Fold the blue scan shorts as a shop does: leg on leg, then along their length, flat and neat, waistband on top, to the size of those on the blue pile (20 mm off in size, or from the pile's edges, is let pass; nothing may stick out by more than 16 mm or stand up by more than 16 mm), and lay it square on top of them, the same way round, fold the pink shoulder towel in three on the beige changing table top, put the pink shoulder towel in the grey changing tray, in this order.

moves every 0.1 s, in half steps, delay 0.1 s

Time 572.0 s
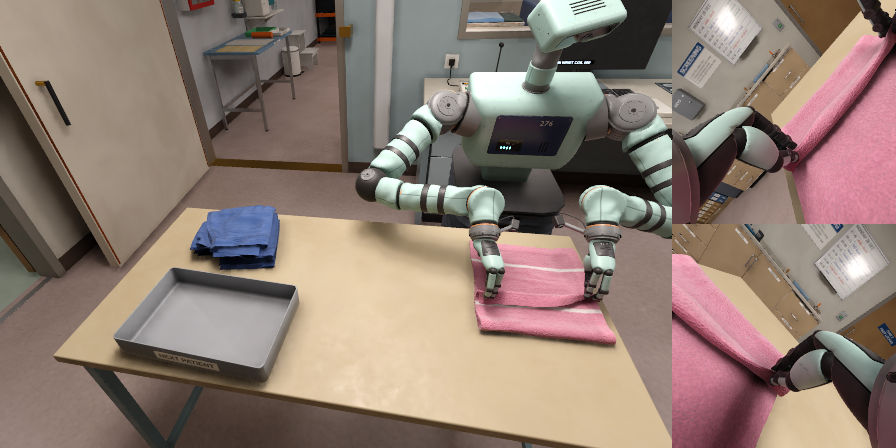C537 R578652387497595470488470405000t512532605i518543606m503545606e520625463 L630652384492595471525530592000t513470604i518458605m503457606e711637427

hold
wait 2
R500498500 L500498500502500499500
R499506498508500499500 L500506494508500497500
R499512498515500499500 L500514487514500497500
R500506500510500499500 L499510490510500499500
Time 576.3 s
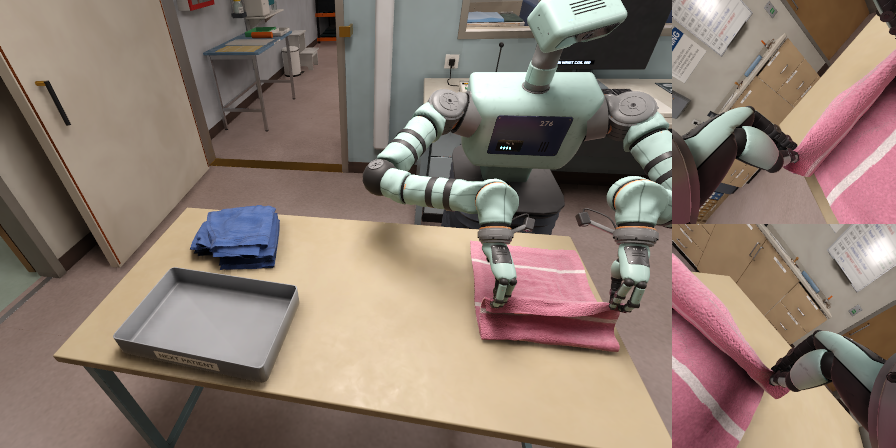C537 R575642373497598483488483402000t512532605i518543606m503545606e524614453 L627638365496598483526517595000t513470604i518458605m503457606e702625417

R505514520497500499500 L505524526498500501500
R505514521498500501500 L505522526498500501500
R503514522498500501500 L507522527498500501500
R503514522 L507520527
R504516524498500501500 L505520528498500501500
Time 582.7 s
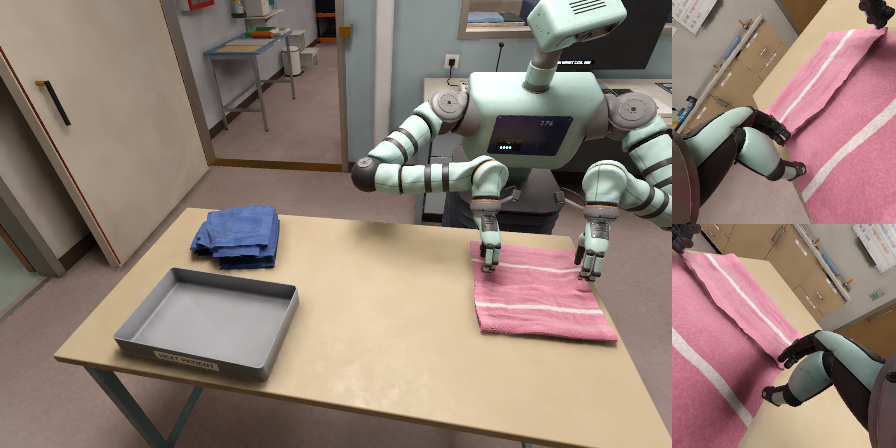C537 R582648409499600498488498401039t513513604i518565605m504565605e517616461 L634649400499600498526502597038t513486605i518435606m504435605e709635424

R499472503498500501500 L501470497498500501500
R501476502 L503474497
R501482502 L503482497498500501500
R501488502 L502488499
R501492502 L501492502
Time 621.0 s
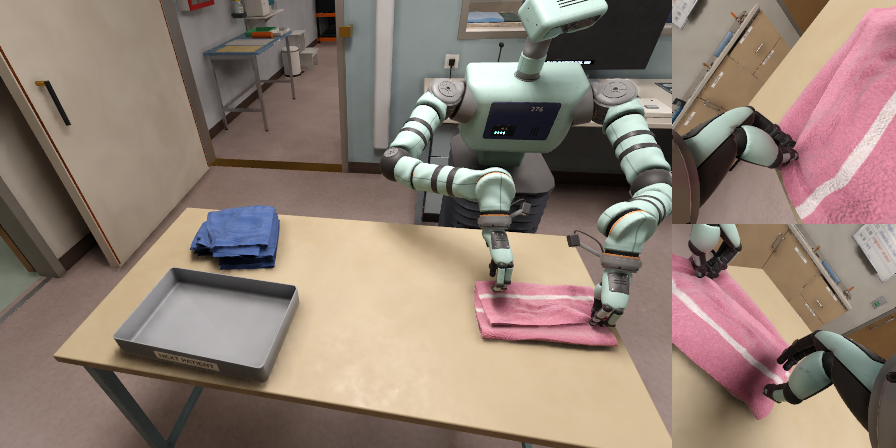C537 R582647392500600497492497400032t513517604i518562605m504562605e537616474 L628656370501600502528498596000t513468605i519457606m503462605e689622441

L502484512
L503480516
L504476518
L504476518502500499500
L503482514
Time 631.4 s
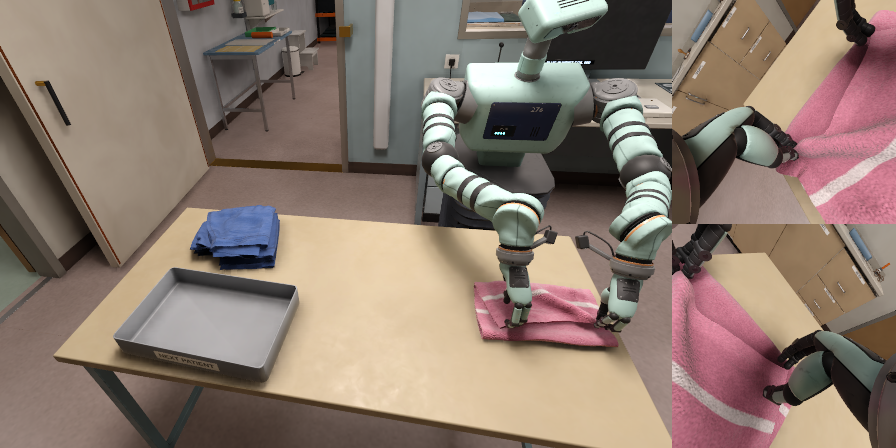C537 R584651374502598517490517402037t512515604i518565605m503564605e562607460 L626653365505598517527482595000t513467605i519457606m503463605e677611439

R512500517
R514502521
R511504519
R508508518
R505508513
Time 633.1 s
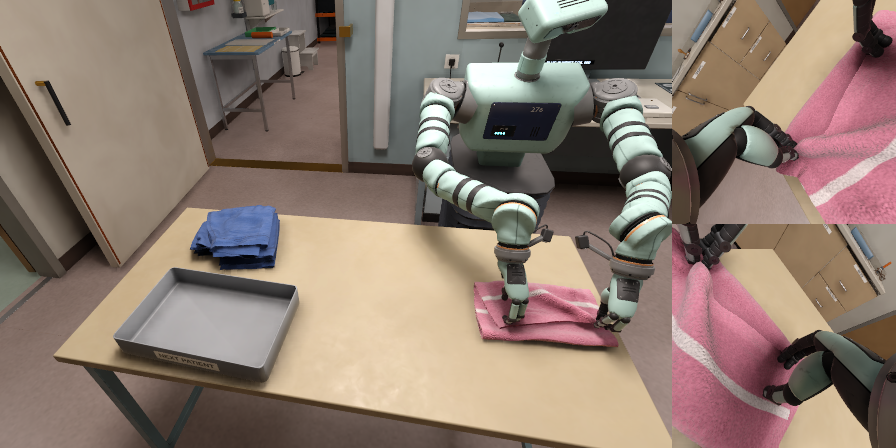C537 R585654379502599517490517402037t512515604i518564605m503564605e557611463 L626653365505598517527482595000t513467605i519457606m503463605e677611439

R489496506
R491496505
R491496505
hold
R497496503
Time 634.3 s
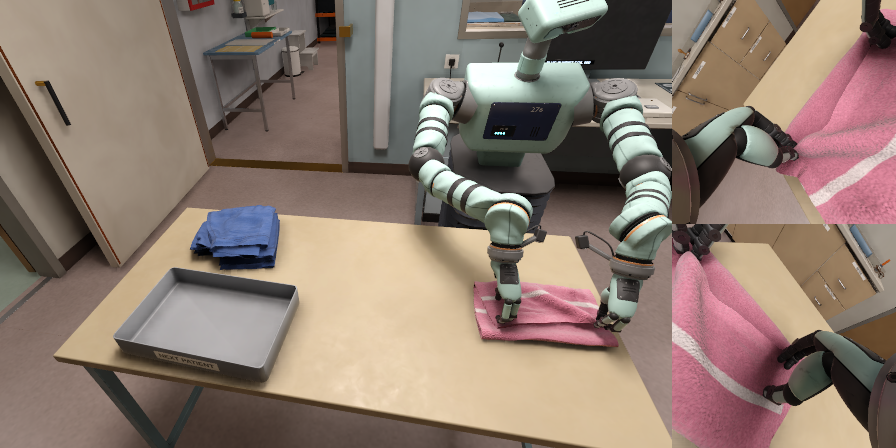C537 R582654379502598517489517402037t512515604i518564605m503564605e555611463 L626653365505598517527482595000t513467605i519457606m503463605e677611439

R497500503500498500500
R497498503
R495496504
R492496503
R492498503i499500500
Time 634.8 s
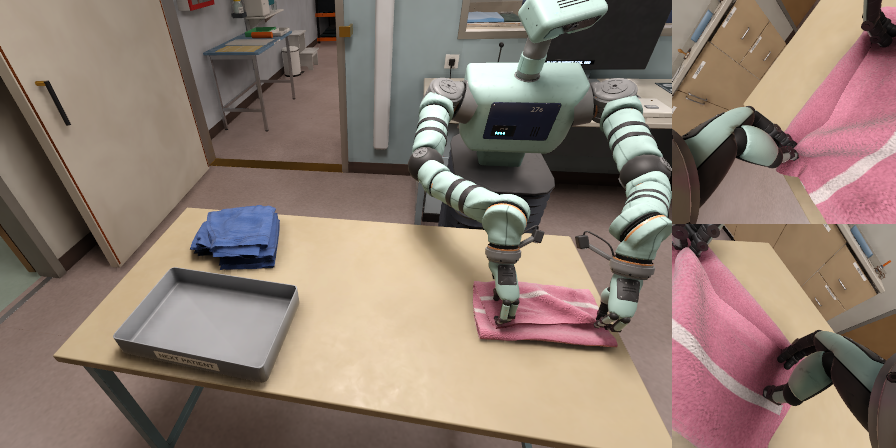C537 R581655379502598517490517402037t512515604i518564605m503564605e554612463 L626653365505598517527482595000t513467605i519457606m503463605e677611439

R492498503
R491498503
R491496503
R491496505
R493498505
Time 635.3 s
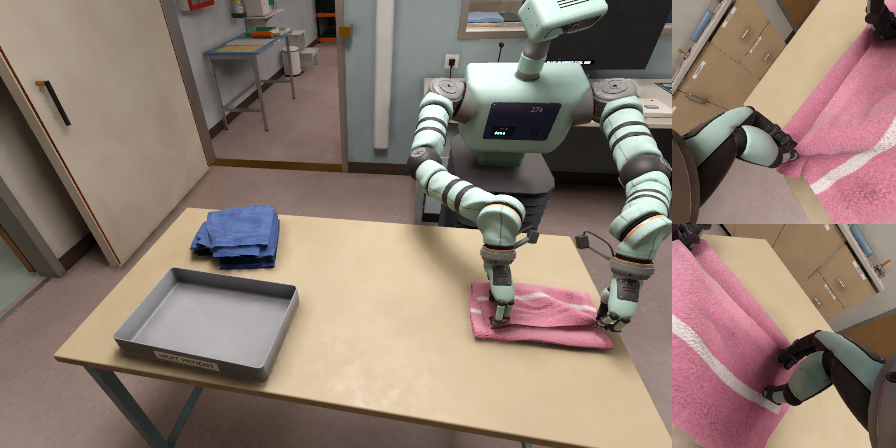C537 R578655379502598517490517402036t512515604i517564605m503564605e553612464 L626653365505598517527482595000t513467605i519457606m503463605e677611439

R495498504
Ri500499500
hold
Ri501500500m501501500
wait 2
Rm500501500 L499500503499500503500
L498504501497500503500
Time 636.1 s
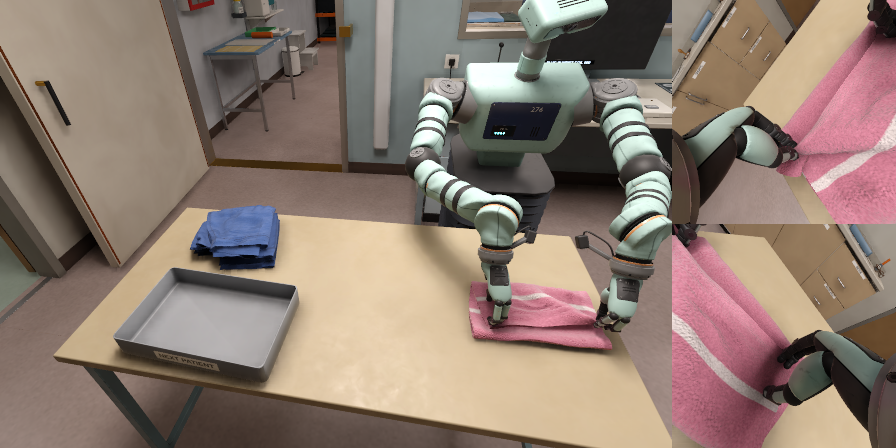C537 R577655379502598517490517402037t512515604i518564605m504564605e553612464 L626653365505598517527483595000t513467605i519456606m503463605e677611439

Rm499501500 L498506501496500501500
L498504501496500501500
L499500503
hold
Ri499500501
hold
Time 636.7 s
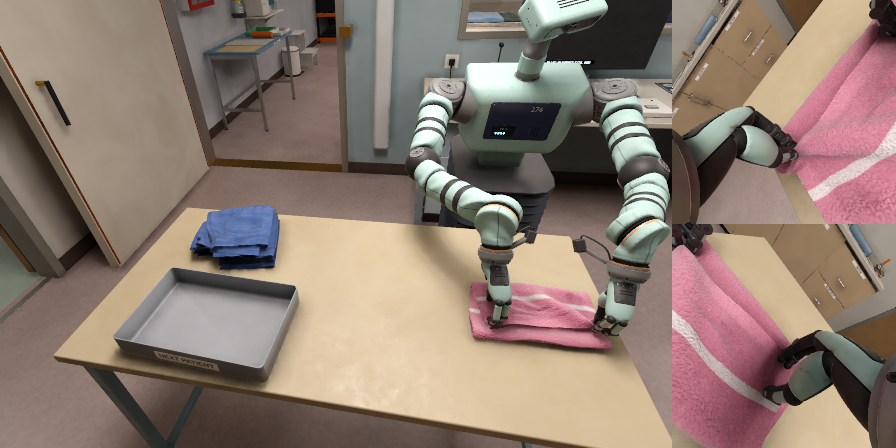C537 R577655379502598517490517402037t512515604i518564605m503564605e553612464 L625655364503599514527485595000t513467605i519456606m503463605e676612439

L501496504498500501500t506458471i495531480m502513491
Rm500500501 Lt504470483i497521489m501504496
L501496502498500501500t500496496i499498498m500487500
Ri500500499 L500496500496500501500t499516500i499482500m500477501
L500496500t499520500i499481499m499478501
L502496499496500499500t499521500i499481498m499481500
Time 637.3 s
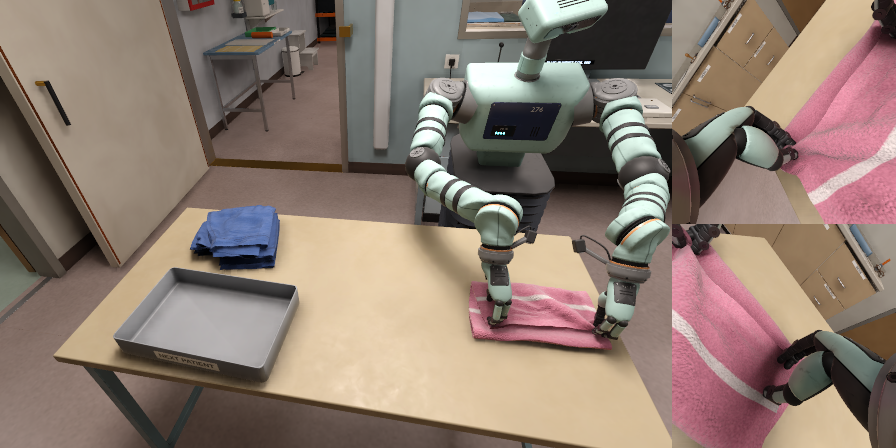C537 R577655379502598517490517402036t512515604i517564606m503564606e553612464 L625654364503599512527488595004t513468603i518451606m504452605e677612439

L500496500t500510500i500491499m499491500
L500496500496500501500t500503500i500498500m500497500
L500496500496500501500
Rm500500499 L502496499496500501500
Ri501501500 L500496500496500501500t500499500
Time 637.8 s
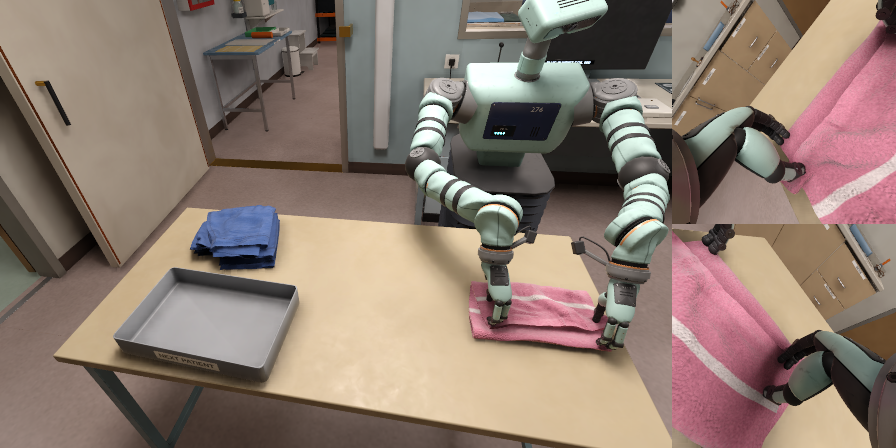C537 R577655379502598517490517402036t512515604i517564605m503564606e553612464 L625655362503600509527491596038t512486604i517435605m503436605e677612439

L500496500496500501500
L500496500496500501500
L502496499496500501500
L502496499
L501496502498500501500
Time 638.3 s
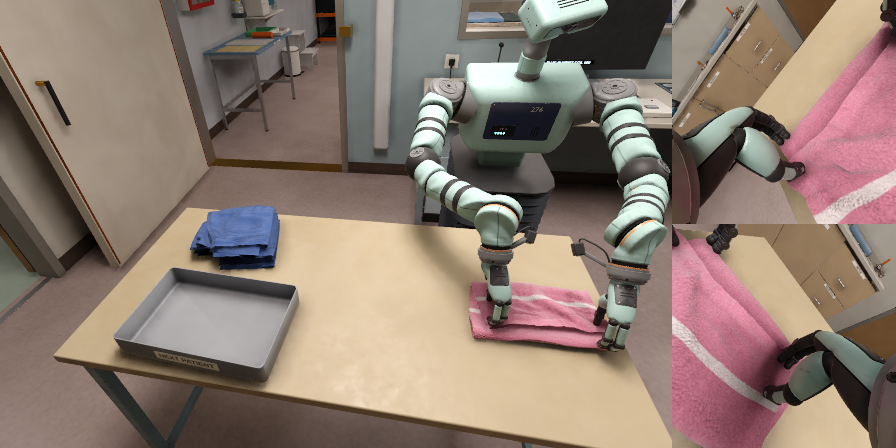C537 R577655379502598517490517402037t512515604i518564605m503564605e553612464 L624654361501600505528494596037t513486604i517436605m504436605e677612439

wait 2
Ri499500500m500500501
Rt500498500i499502500m500502501 Lt500501500i500499500m500499500
R501492502 L502492506
R499488504498500501500 L502488506
R499480504496500501500i500501501 L502482506
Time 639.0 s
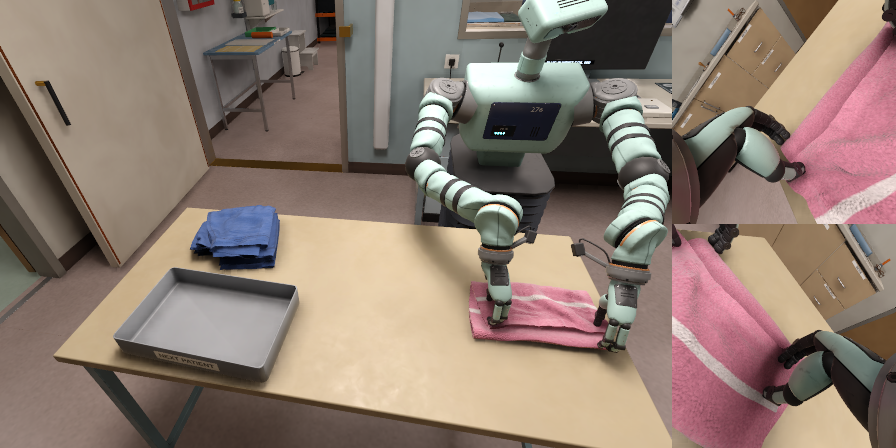C537 R577654379502598517490517402039t512514604i517565605m503565606e553612464 L624654361501600505528495596038t513486604i517435605m504435605e677612439

R499474504496502499500 L503474508497500499500
R502468506494500500500i500499500e492486501 L503470509
R503468508492500501500 L504470511496500501500
R501468510492500501500 L502470518496502501500e520498495
R503472514492500501500 L502474525496502501500
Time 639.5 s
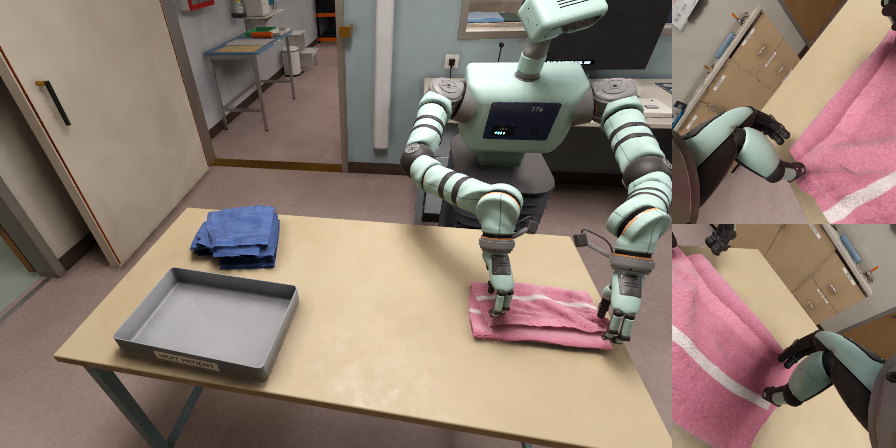C537 R577648379501599512489512401040t512513604i517565605m503566606e549609465 L624648361501600502528497596039t513486604i517435605m504435605e679612439

R505474520492500501500 L504474530
R502476525492498501500 L504474537498500501500
R504478530492498501500 L503478546496502501500
R505480534492500501500 L501480552
R504484535492500501500 L502486554498500501500
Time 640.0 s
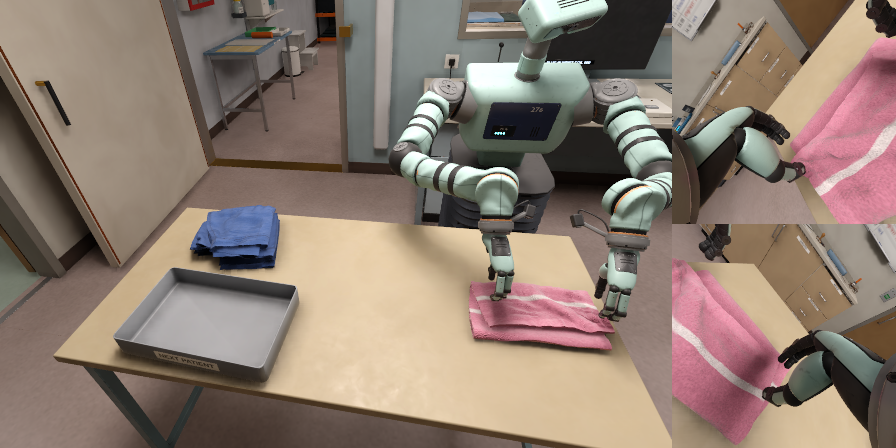C537 R578642384500600504490504401040t512513604i517565605m503566606e541610469 L625642370500600499529501596039t513486604i517435605m504435605e688615438

R505488534494498500500 L503490552498500501500
R504492530496498499500 L501492546498502501500
R502494525496500501500 L500494538
R504496518498500501500 L501498527500500500500
R502498512 L501498516
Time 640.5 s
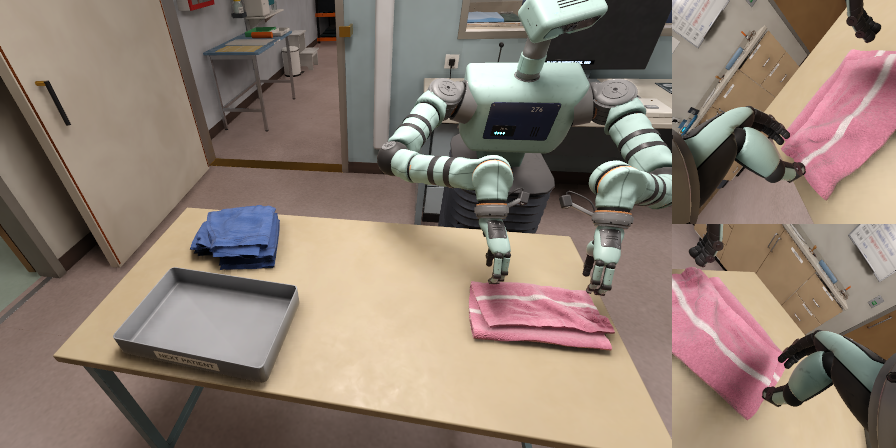C537 R579640392500600497491497400040t512513604i517565605m503566606e535611474 L625640383499600496530504595039t513486604i517435605m504435605e695621440

L501496508
hold
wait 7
L501498502
L500498500
hold
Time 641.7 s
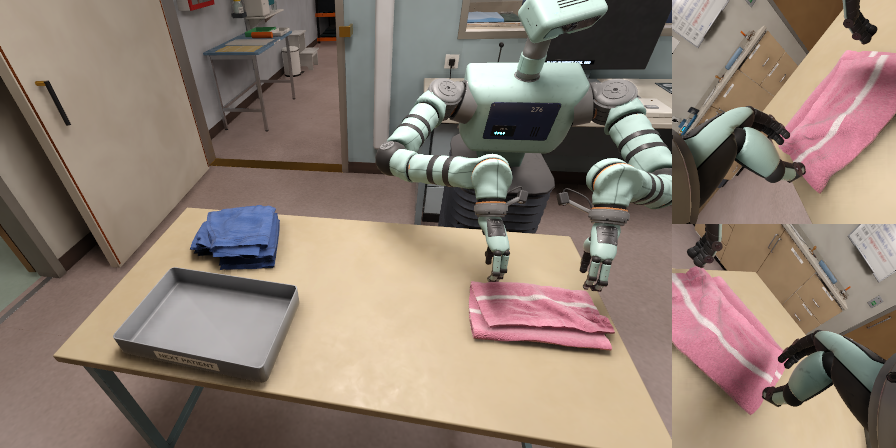C537 R579640393500600497491497400040t512513604i517565605m503566606e534612474 L625640384500600496530504595039t513486604i517435605m504435605e695621440

hold
hold
R503496501 L501496502t500506500i500494500m500494500
R506496498 L501496497502500499500t500511500i500489500m500489500
R508496493502500499500 L501496491504500501500t500516500i500484500m500484500
R509498489504500501500 L499498485504500501500t500518500i500483500m500482500
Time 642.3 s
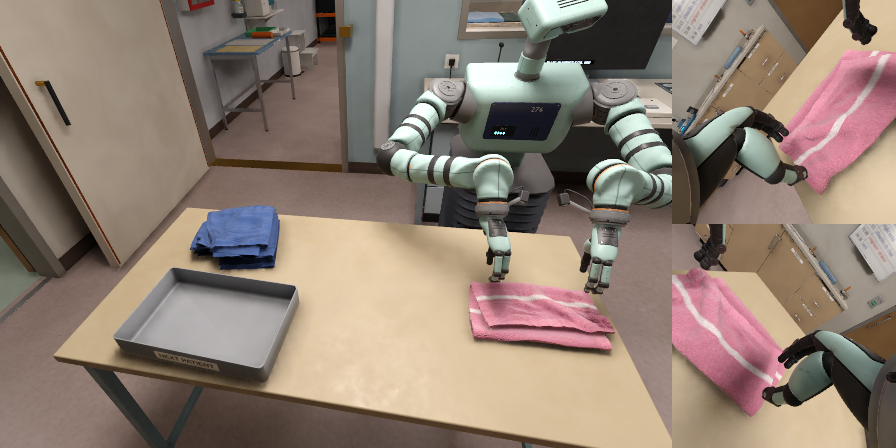C537 R580640393500600497491497400040t512513604i517565605m503566606e535612474 L625640383500600498530502596053t512493604i517428605m504428605e695621440

R513500483506498500500 L500500481506502498500t500515499i500486499m500485500
R516502478506498500500 L500500477509502497500
R516502478506498500500 L498500475509500497500
R516504478506498500500 L498504475509502497500
R516506478508500499500 L498504477509502497500
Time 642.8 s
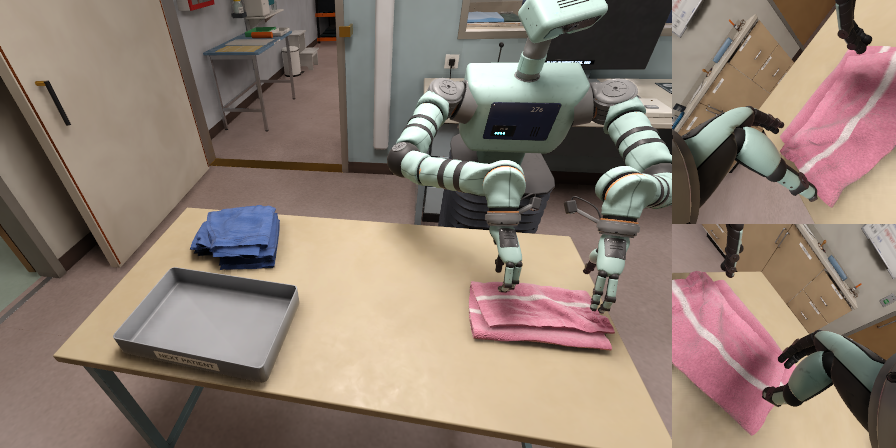C537 R583641387500600504492504400040t512513604i517565605m503566606e541610469 L624641377502600506531494595081t512510603i518411604m504410606e690617439

R514508480508500499500 L499506479509500497500
R512508485506498500500 L500508483509500497500
R509508489506498500500 L499508485509502497500
R507508489508498499500 L499508490511502496500
R506510494508498499500 L501510491511502496500
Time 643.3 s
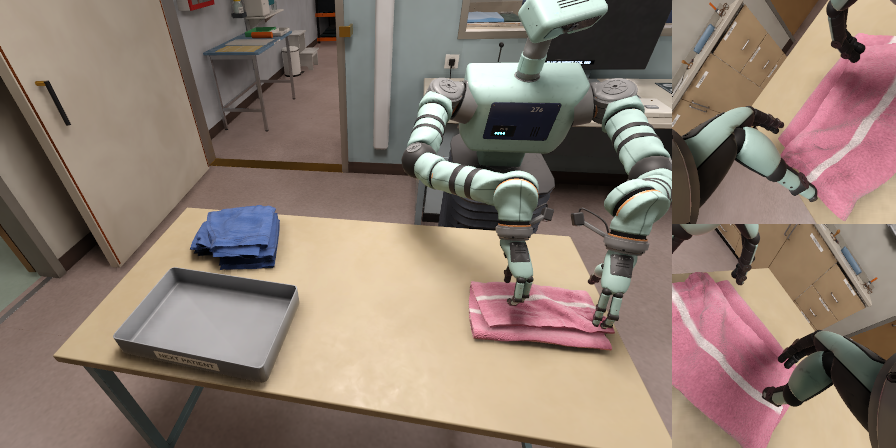C537 R586644381500599512494512401040t512513604i517565605m503566606e550609464 L624644371506598516532483593081t512511603i518411604m504410606e682611438

R503512497506500500500 L501510496508500497500
R504512499504500499500 L501512502506500498500
R503514501502500499500 L501514504
R501516504 L501516504
R499518504 L502518506
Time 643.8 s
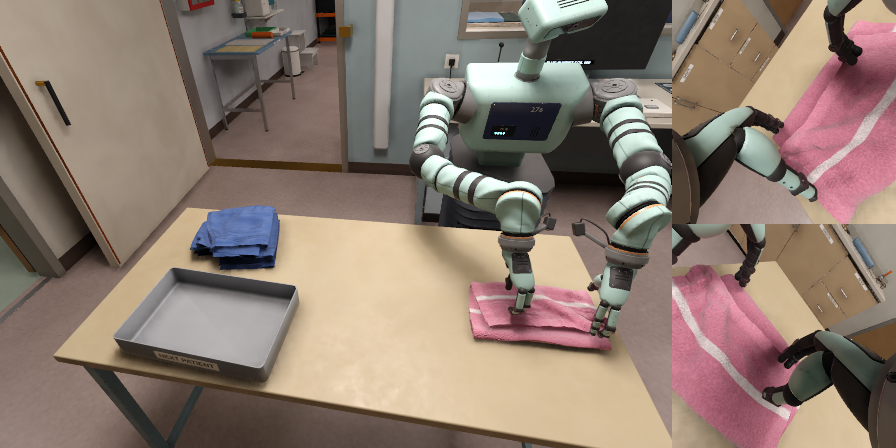C537 R587649380501599517494517402040t512513604i517565605m503566606e555609463 L623649370508597523532476592081t512511603i518411604m504410606e675608438

R501518504 L502518506
R501516504 L501514504
R499512503 L501512504
R499506503 L502506506
R501500504 L502502506
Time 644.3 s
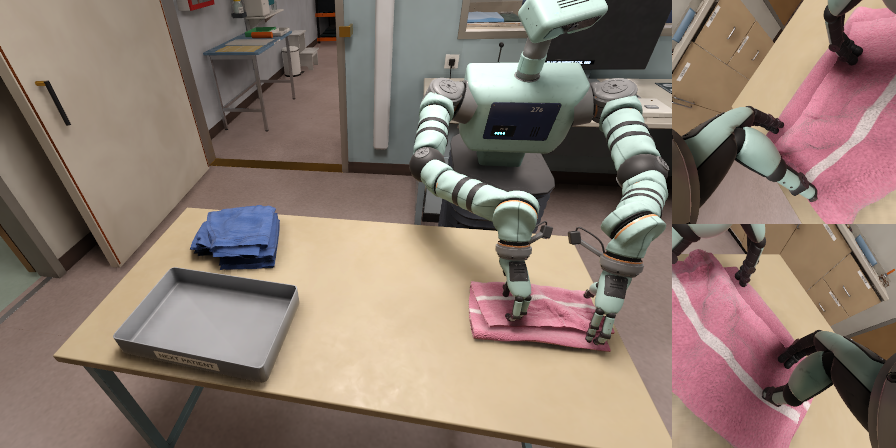C537 R587654380501599517494517402040t512513604i517565605m503566606e555612463 L623654370508597522532476592081t512511603i518411604m504410605e675610439

R501498504m500500499
Rm500499499
Lm500501500
hold
Ri501501500
hold
hold
Rm500500501 L505498507
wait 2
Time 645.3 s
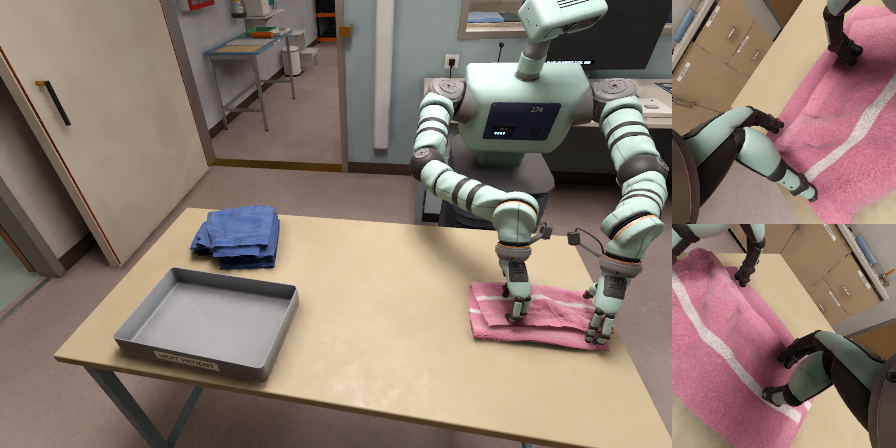C537 R587654380501599517494517402040t512513604i518565605m503565605e555612463 L624654370508597522532476592081t512511603i518411604m504410605e676611439

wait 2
R499496503
hold
R496498501i499500500
R492498503
R492496503m500500499
R490496501
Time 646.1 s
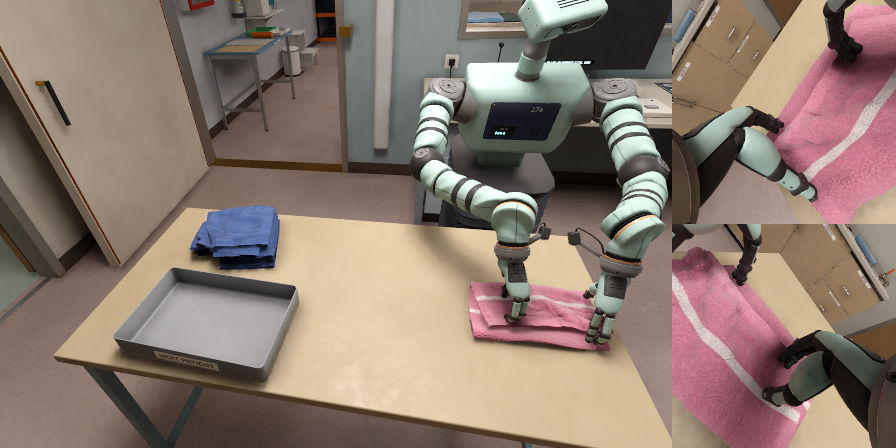C537 R586655380501599517494517402040t512513604i518565605m503565606e555612463 L624654370508597522532476592081t512511603i518411604m504410605e676611439

R490498501
R490498501 Lm499501500
R490496501
R492496503500498500500
R492498503
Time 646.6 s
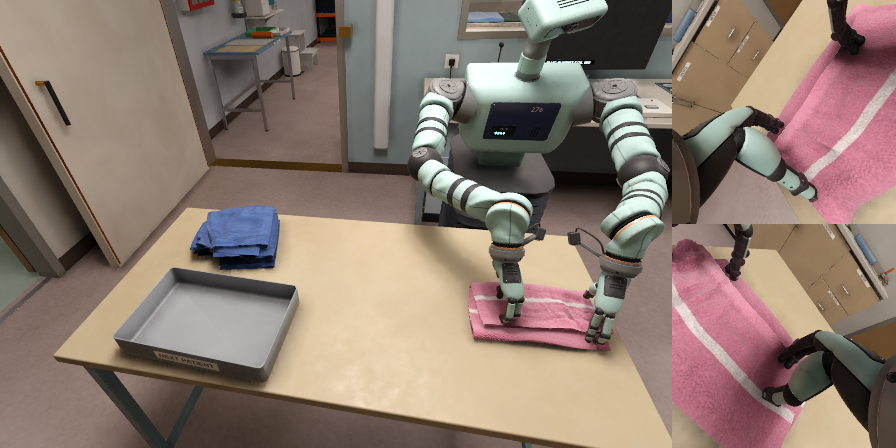C537 R583654380501599517494517402039t512513604i517565605m503565605e554612464 L624654370508597522532476592081t512511603i518411604m503411605e676611439

R494498502i501500500
R496496501
R497496503m500501501
hold
Lm501500500
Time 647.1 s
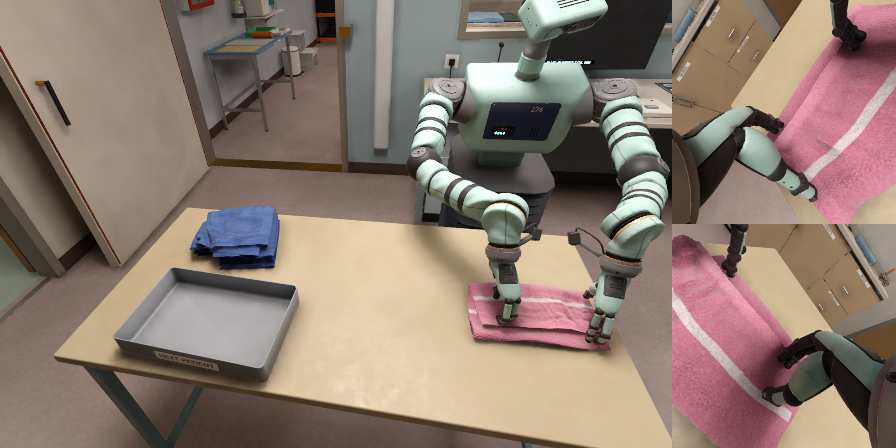C537 R582655379501599517495517402039t512513604i518565605m503565605e553612464 L624654370508597522532476592081t512511603i517411604m503411605e676611439

hold
Ri499500500
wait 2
L501494504
L501492504m499500500
L502488506m499499500
L504484505
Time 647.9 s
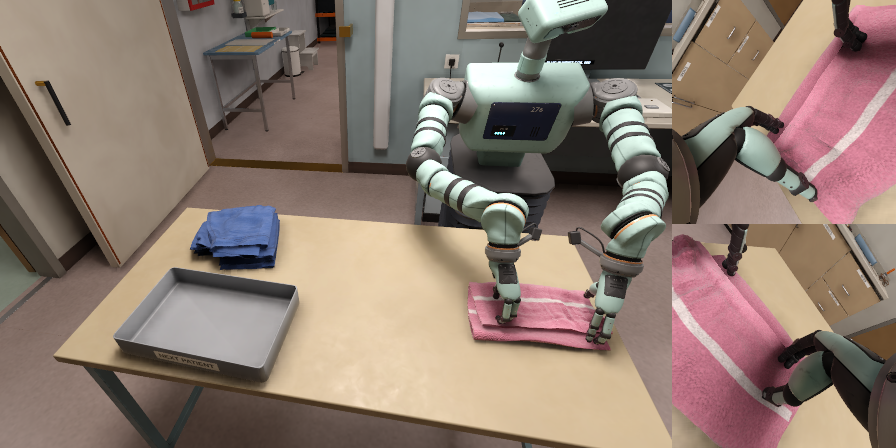C537 R582655379501599517495517402040t512513604i517565605m504566605e553612464 L624653370508597522532476592081t512511603i517411604m504411605e676611439

L506480504498500501500
Ri500500501 L506478506
L507478508
L508478510499500503500
L508484510
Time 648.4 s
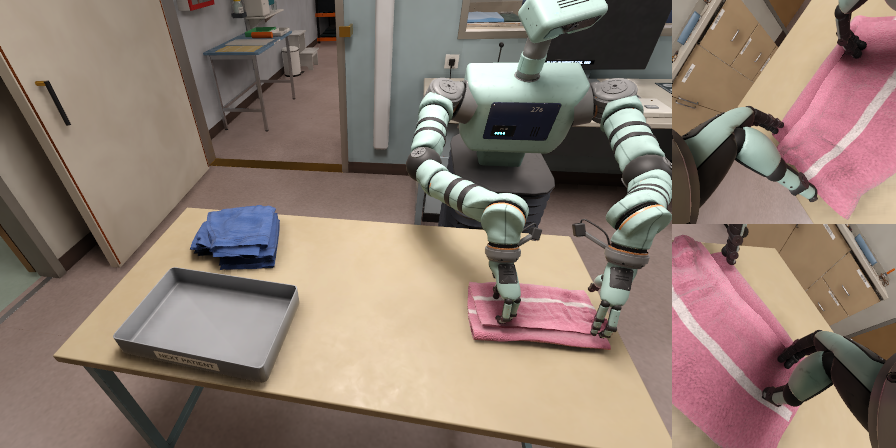C537 R582654379501599517495517402040t512513604i517565606m504566605e553612464 L625649371507597521532478592081t512511603i517411604m503410605e678611438

Rm500500499 L508490510498500501500
Ri500500499 L509492514
L511494519
L510496524
Rm500500501 L513496525
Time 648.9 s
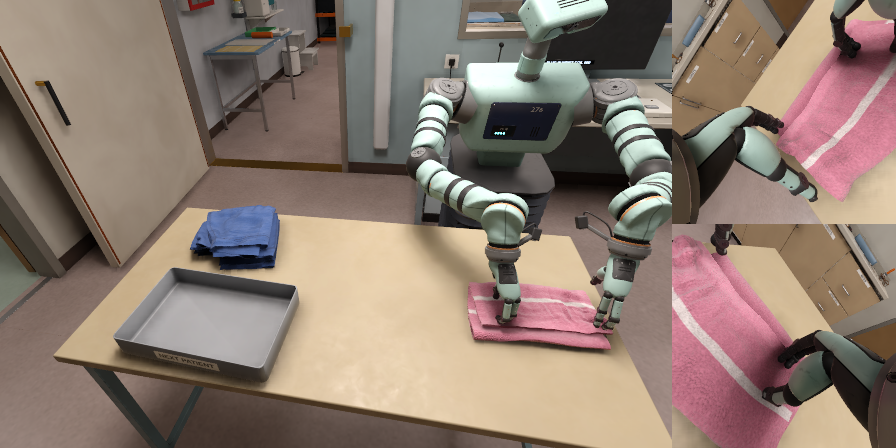C537 R582655379501599517495517402039t512513604i518565605m504565605e553612464 L627647374506598520532479592081t512511603i517411604m503410605e683613438

L513496525
Ri501501500 L513496525e522506501
L511496519
L510498516
L506500511
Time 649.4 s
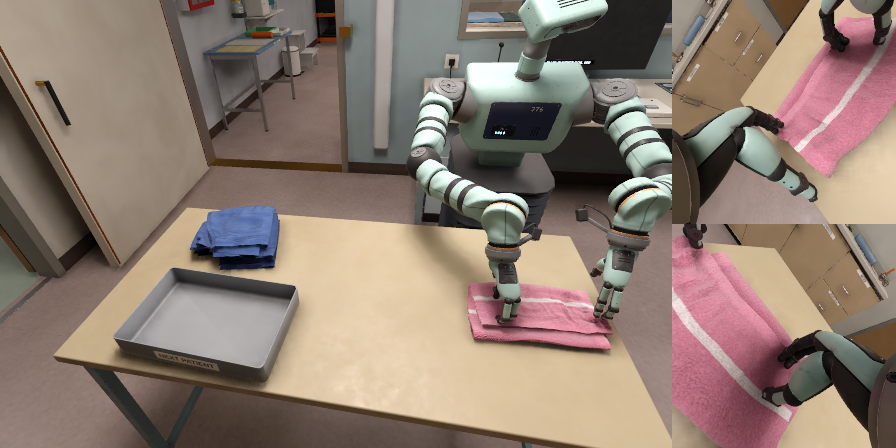C537 R582654379501599517495517402040t512513604i518566605m504565605e553612464 L630647380506598520532479592081t512511603i517411604m503410605e690617439

L501504504
Ri499500500 L500512500
L498516501
L500516500
L499514498
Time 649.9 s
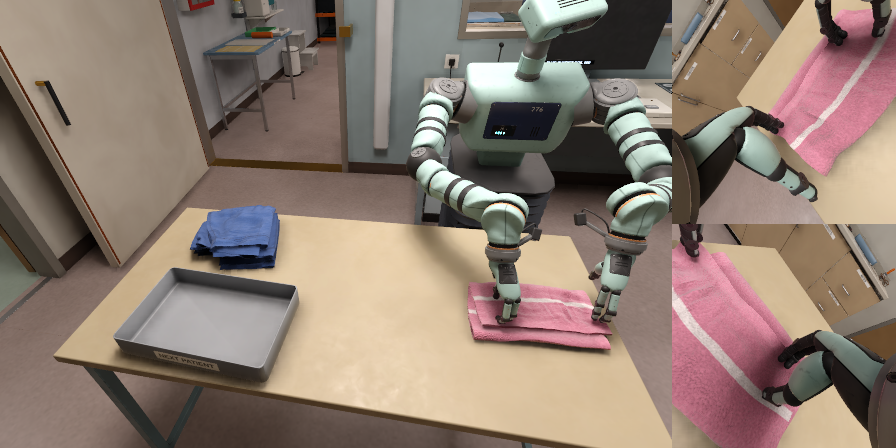C537 R582655379501599517495517402040t512513604i518566605m504565605e553612464 L630651380507598520532479592081t512511603i517411604m503410605e691619439

L499510496
Rm500500499 L499506498
L500502500
L500500500
Lm501501500
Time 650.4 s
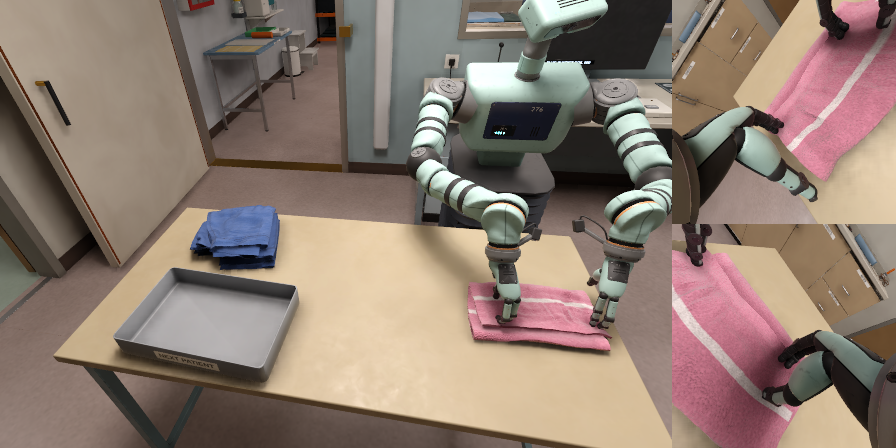C537 R582655379501599517495517402040t512513604i517566605m504565605e553612464 L630653379507598520532479592081t512511603i517411604m503410605e690620440

Rm500500501
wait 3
Li501500500
Ri501499501
L500498500
Li500499500
hold
Lm500499501
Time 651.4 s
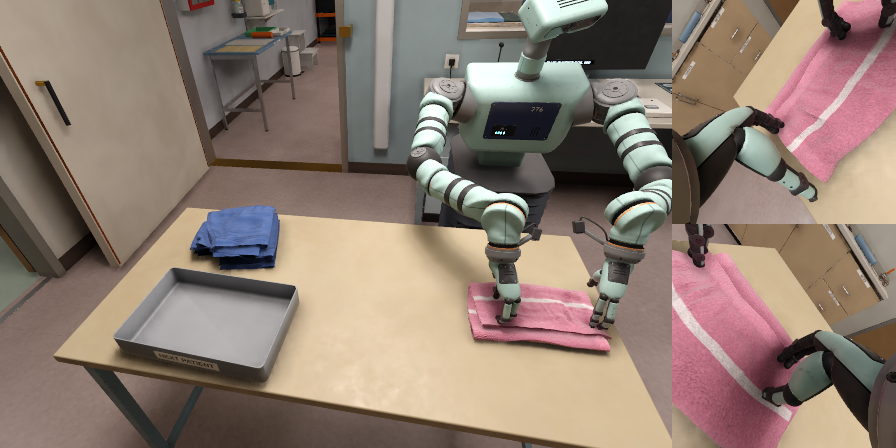C537 R582655379501599517495517402039t512513604i518565606m504565605e553612464 L630654378507598520532479592081t512511603i518411604m504411605e690619440

Ri500500499
Rt500499500i499502499m500502499 Lt500497501i500503501m499503500
R501494502 L501494504t500492502i500509501m500509500
R501492502m500503500 L501490504t500489501i500512500m500511499
R499486504i500502500m500501500 L501486504498500501500t500488501i500511500m500511500
R499480504498500501500i500501500 L501482504t500490500i500510500m500511500
R499476504496502501500m500499500 L503478503496500501500t500490499i500505500m500512500
